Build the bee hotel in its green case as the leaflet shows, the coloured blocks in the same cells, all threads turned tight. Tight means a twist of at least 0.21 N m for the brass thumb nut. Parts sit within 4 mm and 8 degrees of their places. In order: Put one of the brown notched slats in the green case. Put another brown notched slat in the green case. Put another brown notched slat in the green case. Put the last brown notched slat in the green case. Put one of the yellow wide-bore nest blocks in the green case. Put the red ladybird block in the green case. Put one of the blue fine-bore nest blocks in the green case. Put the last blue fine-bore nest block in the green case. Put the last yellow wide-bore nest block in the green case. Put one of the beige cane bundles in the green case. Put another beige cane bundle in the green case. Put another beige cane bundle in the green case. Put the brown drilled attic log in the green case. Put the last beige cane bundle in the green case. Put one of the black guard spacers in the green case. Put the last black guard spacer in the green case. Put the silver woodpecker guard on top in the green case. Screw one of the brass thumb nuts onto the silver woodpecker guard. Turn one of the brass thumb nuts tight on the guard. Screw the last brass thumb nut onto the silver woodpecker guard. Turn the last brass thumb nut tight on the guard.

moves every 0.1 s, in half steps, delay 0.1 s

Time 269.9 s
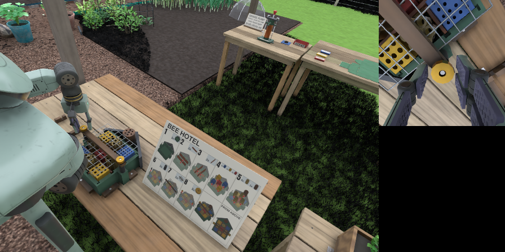C542 R399664414500600500405500470038e328617359

R500500500500386500500e497510506
R499500501500388500500e497508503
R497500500500386500500e499502499
R499500499500386500500e499500499
R499500499500384500500e500498497
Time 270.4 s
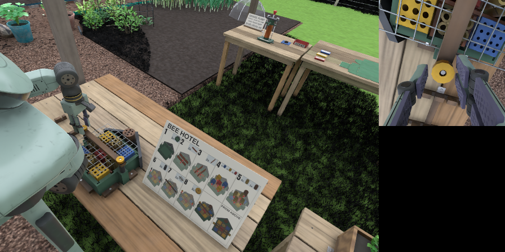C542 R399664414500600500476500403038e328618360

R499500499500386500500e497506500
R499500499500386500500e497510503
R500500500500386500500e497508503
R500500500500384500500e499504501
R501500499500384500500e499500499
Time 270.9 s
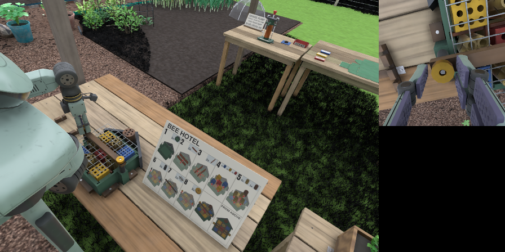C542 R398664414500600500570500428038e328619360

R500500497500386500500e500500497
R500500497500386500500e500500497
R500500500501386501500e500500500
R501500499501386501500e500498500
R501500499500386500500e500498500
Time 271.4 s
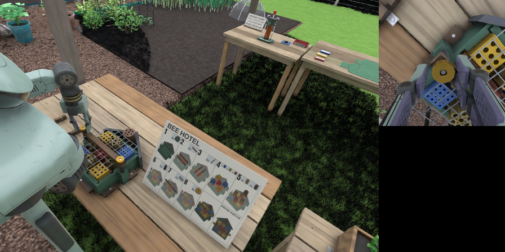C542 R398664413500600500597500523038e328619360

R501500499500386500500e500498500
R501500501500386500500e500498500
R503500500500388500500e500498500
R503498500500386500500e500496500
R501500501500386500500e500496500
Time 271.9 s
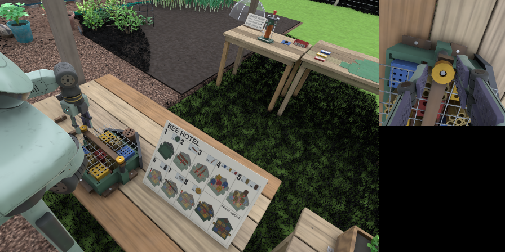C542 R399664413500600500522500598038e328618360

R501500501500422500500
R500500500500466500500
Re499502499
hold
hold
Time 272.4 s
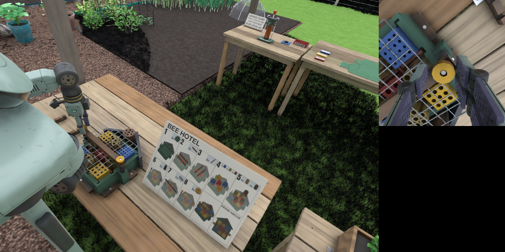C542 R399664413500600500477500597038e328617359

R500500500500500500484
hold
hold
hold
hold
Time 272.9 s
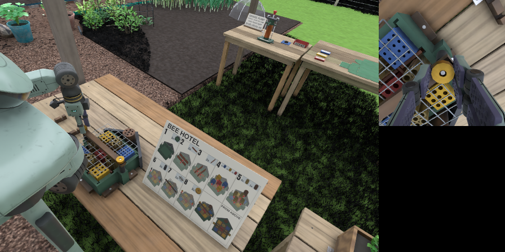C542 R399664414500600500477500597028e328618359

hold
R501500499500504500493
R500500500500538500504e497508503
R500500500500580500500e495520511
R497500500500606500500e492530514
